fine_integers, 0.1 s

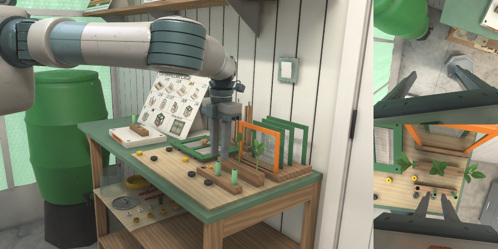R 377 -610 104, 0 1 -100, -43 -90 -1, 36. L 397 418 339, 0 0 -100, 0 -100 0, 128. Base. Camera -484 -1012 456, 83 50 -26, 52 -86 0
37673,-61011,10364,-30587,6864,-19,3594,39656,41799,33941,-31408,1,39,12800,0,0,0

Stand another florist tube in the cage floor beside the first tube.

37698,-61012,10327,-30616,6887,-42,3594,39626,41826,33933,-31412,-1,17,12800,2,-1,-1
